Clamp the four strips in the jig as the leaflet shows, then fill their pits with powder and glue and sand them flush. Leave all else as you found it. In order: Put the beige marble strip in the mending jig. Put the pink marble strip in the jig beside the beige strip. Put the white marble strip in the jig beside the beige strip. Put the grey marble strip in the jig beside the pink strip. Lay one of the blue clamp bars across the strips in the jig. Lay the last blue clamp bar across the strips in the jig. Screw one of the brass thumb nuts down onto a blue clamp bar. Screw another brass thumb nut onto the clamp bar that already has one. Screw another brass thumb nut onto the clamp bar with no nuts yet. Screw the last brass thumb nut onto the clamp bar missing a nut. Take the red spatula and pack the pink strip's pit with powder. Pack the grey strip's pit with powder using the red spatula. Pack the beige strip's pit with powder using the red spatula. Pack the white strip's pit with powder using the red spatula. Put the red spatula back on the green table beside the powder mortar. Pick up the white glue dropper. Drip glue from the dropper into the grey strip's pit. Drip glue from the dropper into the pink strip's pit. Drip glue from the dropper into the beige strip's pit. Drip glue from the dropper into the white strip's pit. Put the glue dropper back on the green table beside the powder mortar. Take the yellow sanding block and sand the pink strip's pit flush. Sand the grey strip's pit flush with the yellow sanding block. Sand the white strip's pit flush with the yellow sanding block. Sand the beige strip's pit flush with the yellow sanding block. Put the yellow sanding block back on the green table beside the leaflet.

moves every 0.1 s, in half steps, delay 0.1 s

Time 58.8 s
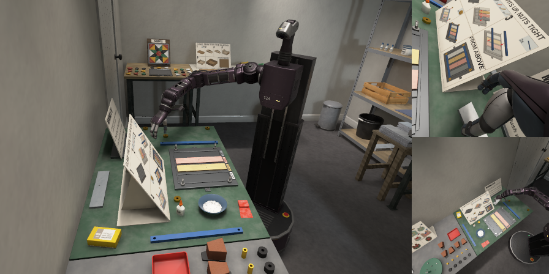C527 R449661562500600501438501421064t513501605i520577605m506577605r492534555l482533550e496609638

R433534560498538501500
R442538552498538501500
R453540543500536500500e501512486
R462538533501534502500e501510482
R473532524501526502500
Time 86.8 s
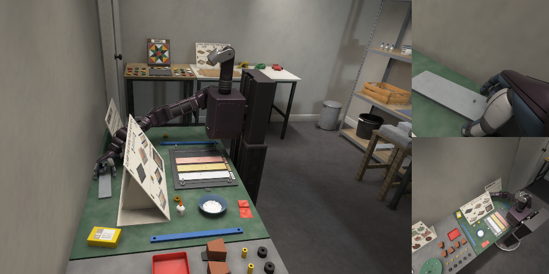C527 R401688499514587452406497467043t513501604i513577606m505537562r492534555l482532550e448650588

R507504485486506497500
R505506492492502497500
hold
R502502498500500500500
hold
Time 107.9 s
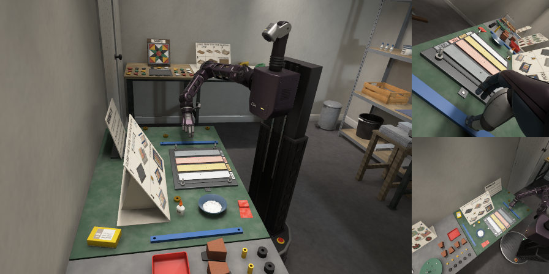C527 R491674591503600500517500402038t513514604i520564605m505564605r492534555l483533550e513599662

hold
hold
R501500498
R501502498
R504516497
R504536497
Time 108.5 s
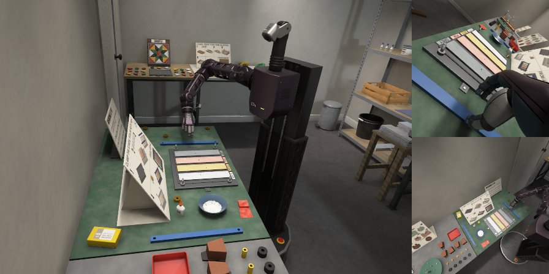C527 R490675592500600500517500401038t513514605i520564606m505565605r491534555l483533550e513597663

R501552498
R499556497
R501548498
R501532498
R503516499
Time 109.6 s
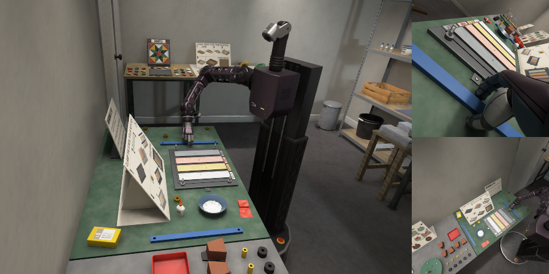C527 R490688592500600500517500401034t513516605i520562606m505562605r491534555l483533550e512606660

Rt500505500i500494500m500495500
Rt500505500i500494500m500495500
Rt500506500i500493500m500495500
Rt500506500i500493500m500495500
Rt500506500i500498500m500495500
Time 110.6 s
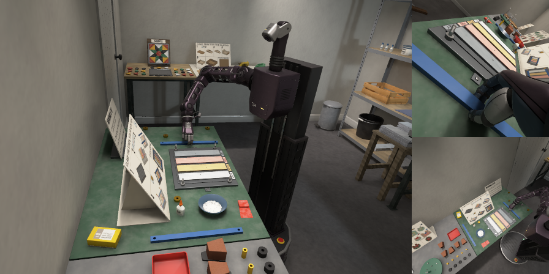C527 R490688593500600500517500401017t513523605i520553606m505553605r492534553l482533548e512606660

Rr500500498
R501500498r500500498l501500498
R501484498
R501464498r500500498l500500498
R499434493500502500500
R500410487500506500500
R498420474502518501500m499491496r500501498l500501498
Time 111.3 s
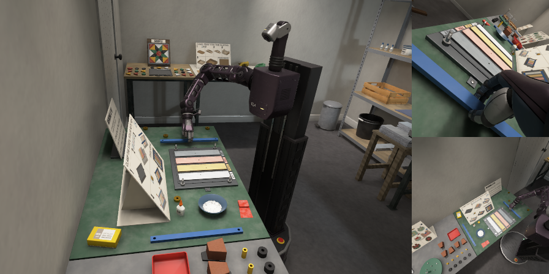C527 R490680592500600500516500401017t513523605i520552606m506553606r492534550l482533545e513599663

R495448459502530501500
R492472446500538500500
R494482443498538499500
R494486443498540499500r500501499l500501499
R494488443500540500500
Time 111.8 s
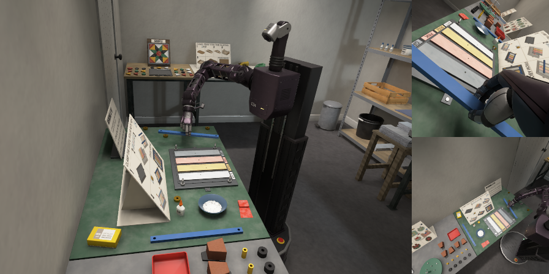C527 R488669582500600501492501400017t513523605i519552606m505553605r492535548l482534543e512600662

R493488442500540500500e478536473
R493490442500540500500
R493492442499540502500
R493494442499540502500
R493492440500540500500
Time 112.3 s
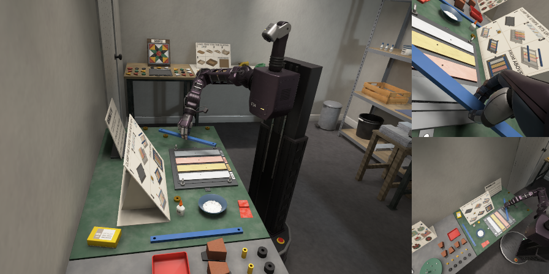C527 R486667567500600500455500411017t513523605i519552606m505553605r492536547l482535542e505614651

R493494442500540500500
R493496442500540500500
R493496442499540502500
R494498443500540500500e480540423
R496500444500538500500e467508421
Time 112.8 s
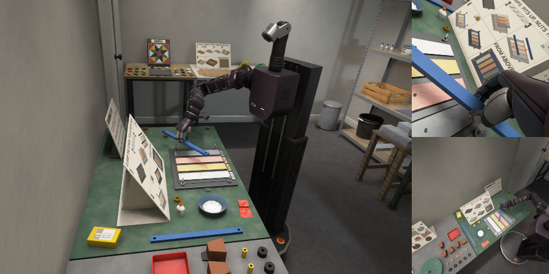C527 R484666552500600500427500432017t513523605i519552606m505553605r492536547l482535542e500628634

R497502442500536500500e446456419
R496502444500536500500e432410412
R494502447502538501500e434386399
R492502451502540501500e452390391
R490506454502538501500e474416391
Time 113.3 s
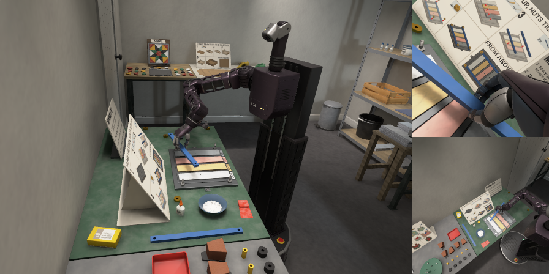C527 R482668539501600500410501457017t513523605i519552606m505553605r492536547l482535542e488613615

R492512455500536500500e490444400
R496524469500526500500e499470425
R500530484e502484454
R502524496e502496479
hold
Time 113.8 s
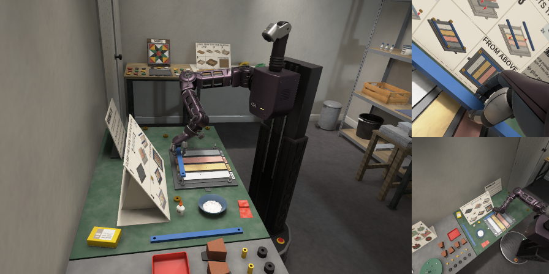C527 R480673530500600500402500480017t513523605i519552606m505553605r492536547l482535542e485600594

R504500500
hold
hold
R503498499499500502500
R503502499497500505500e500496496
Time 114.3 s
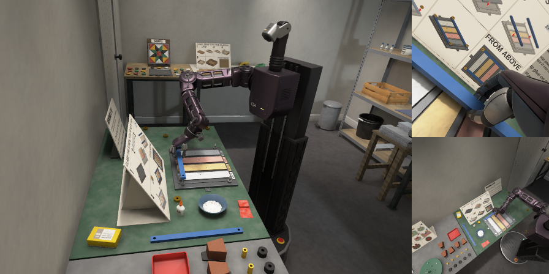C527 R480675530500600500402500480017t513523605i519552606m505553605r492536547l482535542e485600593

R503504499496500507500e500498496
R503506499e500492491
R503508499e500492491
R502508501
R502510501
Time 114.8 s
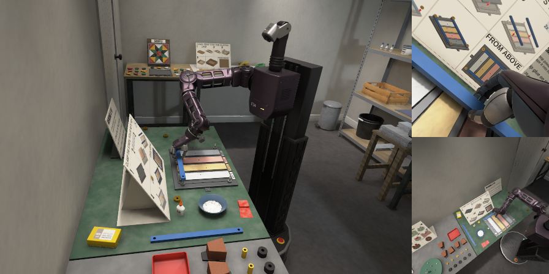C527 R480677530497600498402497480017t513523605i519552606m505553605r492536547l482535542e485600591

R503510499
R503510499
R503508499
R503510499
R503510499
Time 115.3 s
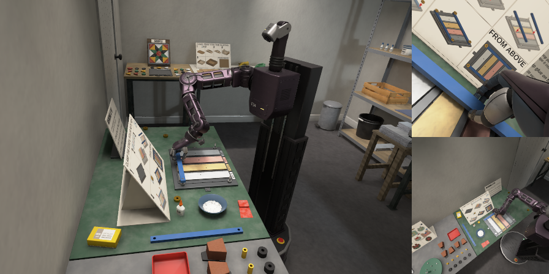C527 R480680530497600498402497480017t513523605i519552606m505553605r492536547l482535542e486602590

R503510499
R503508499
R503508499
R503508499
hold
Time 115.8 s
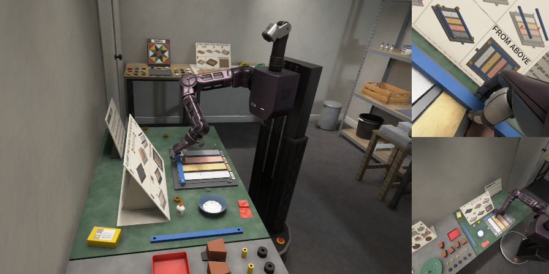C527 R480683530497600498402497480017t513523605i519552606m505553605r492536547l482535542e486604590

R503498499
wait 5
Rt501518495i499491497m499491496
Rt501509498i500495499m499496498
R503498499t500499500i500501500m501500500
R502496501t500498500i500502500m501502500
Rt500496500i499504500m500504500
R503496499t500493499i500510499m500509499r500500501l500499502
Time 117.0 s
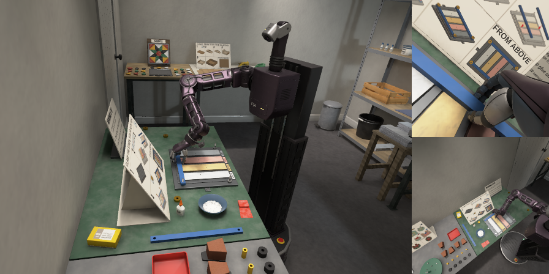C527 R480682530497600498402497480022t512520605i519555606m506555606r492536547l482535542e486604590

Rt500494500i500508500m500507500r500499503l501498505
Rt500498500i500505499r500497504l500499503
Rr500499505l501498503
Ri500499500l500499503
R502492501t500501500r500501503
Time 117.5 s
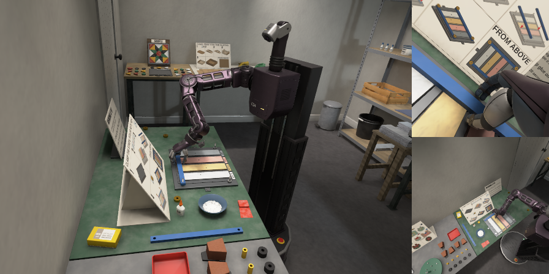C527 R480682530497600498402497480034t512516605i519562605m506562605r492534552l482533547e486604590

R502478501r500500502l500500502
R503458499
R504444497r500500501l500500501e494450503
R503442499e496438495
R503454499e498444492
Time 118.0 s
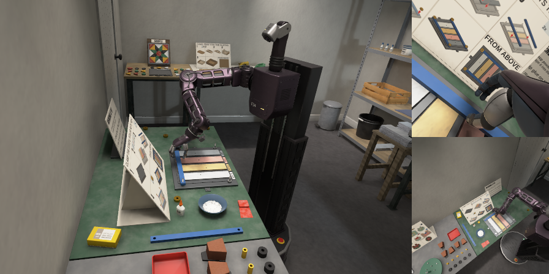C527 R480672530497600498402497480032t512517605i519562606m506562605r492534555l482532550e485595591

R503470499e499468497
Re501486503
hold
hold
hold
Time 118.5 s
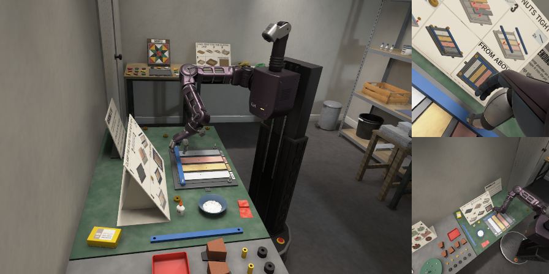C527 R480669530497600498402497480032t512517605i519562606m506562605r492534555l482532550e485591590

B500500501
B503503509
B507509524
B511515540
B514520554
B517524564
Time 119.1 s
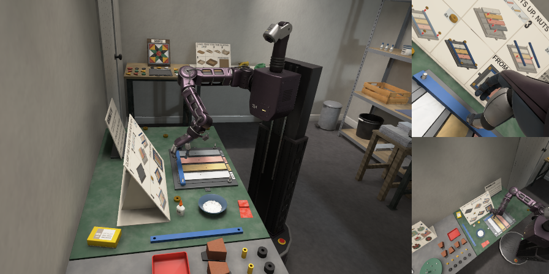C527 R485668515497600498404497472032t512517605i519562606m506562605r492534555l482532550e484591579

B518526569
B519527571
B518525566
B515521556
B511516543
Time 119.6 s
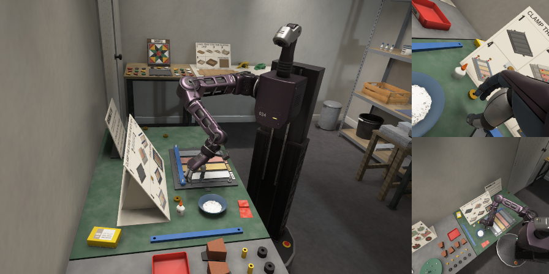C527 R504669472498600498414497450032t512517605i519562606m506562605r492534555l482532550e488591535

B507510527
hold
hold
hold
hold
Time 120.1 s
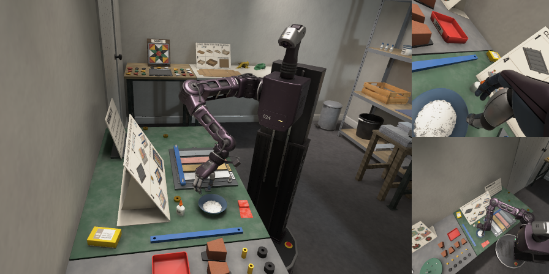C527 R511668463498600497417497444032t512517605i519561606m506562605r492534555l482532550e492591521

hold
hold
hold
hold
R501492494500494500500i500501500
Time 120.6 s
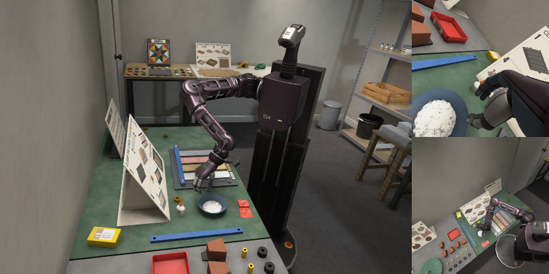C527 R511669463498600497417497444032t512517605i519561606m506562605r492534555l482532550e492591521

R501484486500486500500t500499500m500501500
R501472479500476500500
R500466472500468500500t500498500i500502500m500502500
R499462467500464500500
R498464463500462500500t500498500m500502500
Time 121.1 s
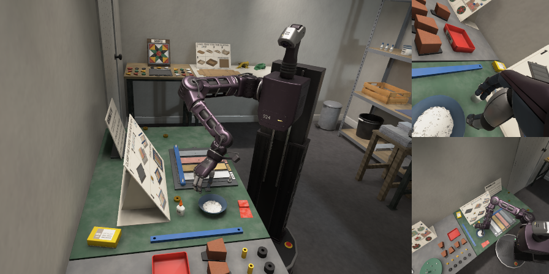C527 R510662457499600497431497428036t512515605i519564606m506564606r492534555l482532550e491586523

R497472459502462499500e503474500
R496480454502462499500e506476495
R496486449500462500500
R497494446500462500500
R498500444500462500500e510510481
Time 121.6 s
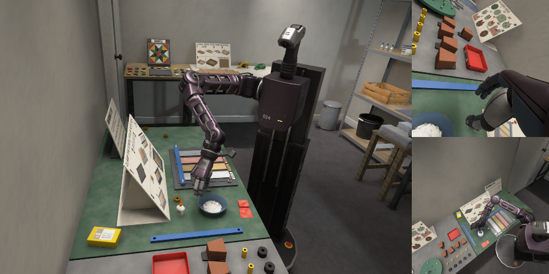C527 R509658446500600498456499410038t512514605i519564606m506565606r492534555l482532550e492581522

R497510446500460500500e512518477
R495520447500460500500e515526472
R496526449500462500500e517538470
R499534452500462500500e520550468
R498540457500462500500e521560469
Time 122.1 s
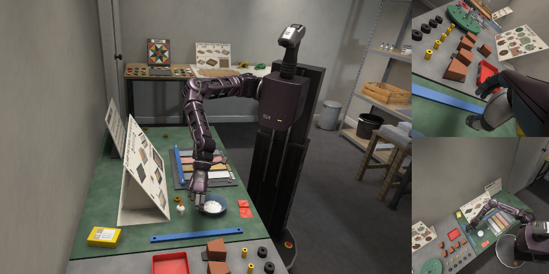C527 R507663431501600500493500400038t512514605i519564606m506565606r492534555l482532550e497589513

R498548466500464503500
R500550474500466503500
R500544484498474501500
R501530492498482501500
R502516496498490501500
